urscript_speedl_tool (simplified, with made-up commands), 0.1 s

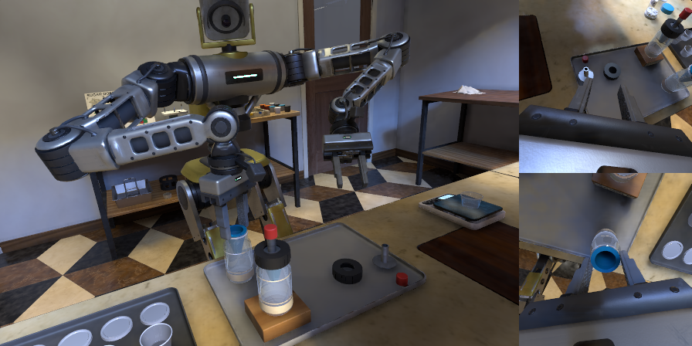R -75 308 575, 1 100 0, -57 1 -82, 46. L 187 270 677, -6 63 -78, -100 0 8, 43. Base. Camera 429, -3 33 95, 100 8 0

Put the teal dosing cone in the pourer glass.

right: speedl(in_tool([0.000, 0.000, 0.000, 0.00, 0.00, 0.00]), a=5)
right: rq_move(153)
left: speedl(in_tool([0.000, 0.000, 0.000, 0.00, 0.00, 0.00]), a=5)
left: rq_move(155)
set_base([0.000, 0.000, 0.00])
